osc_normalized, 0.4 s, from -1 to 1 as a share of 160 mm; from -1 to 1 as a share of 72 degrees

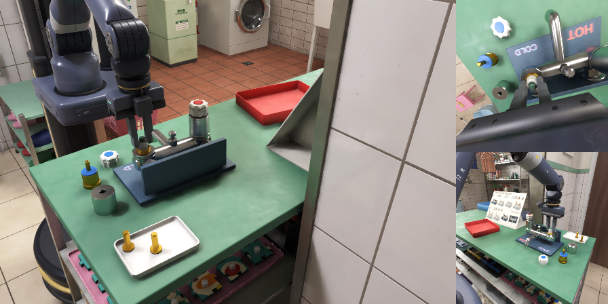R 587 -47 119, 0 1 -100, 6 100 1, 22. Base. Camera 1280 -358 552, -66 53 -54, 63 78 1

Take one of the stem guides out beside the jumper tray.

[0.072, -0.047, 0.251, 0.000, 0.000, 0.000, 1.00, 0.000, 0.000, 0.000]
